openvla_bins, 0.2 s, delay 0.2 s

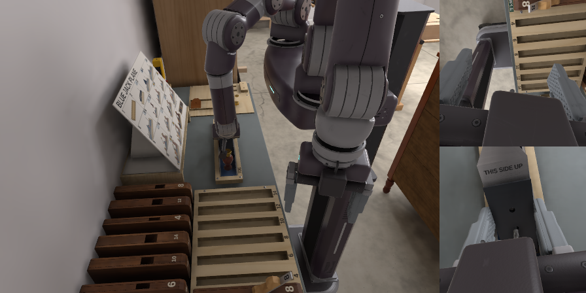R 23 -42 1089, 2 12 99, 100 -6 -1, 49. L 173 105 490, 4 78 63, -97 -12 22, 94. Base. Camera 716, -5 -78 -62

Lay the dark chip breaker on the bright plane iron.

128 128 126 128 128 128 107 128 128 128 128 128 128 255 128 128 128
